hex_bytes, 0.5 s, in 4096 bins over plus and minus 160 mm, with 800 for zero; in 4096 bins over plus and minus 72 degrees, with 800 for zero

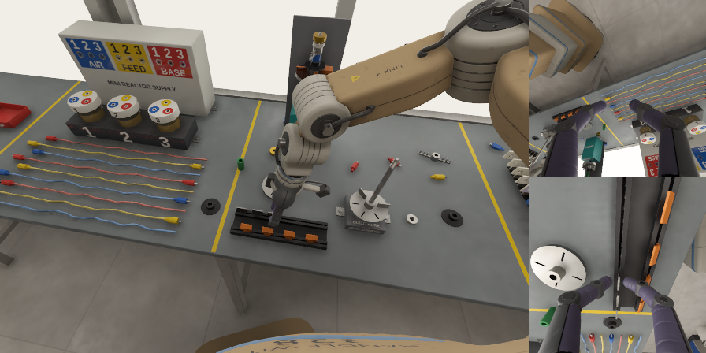R 22 530 306, -18 98 3, -17 0 -99, 16, tips 0 -16 146, 0 16 147. L -376 297 158, 14 97 22, -86 0 52, 33, tips 0 25 146, 0 -25 147. Base. Head -14 52. Camera 566, 0 79 61, 100 0 0

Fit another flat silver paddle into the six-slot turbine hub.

8077FF7FF800800800F798008487FF8007AF801800800800800800800BB1800800800800800800800800800800800
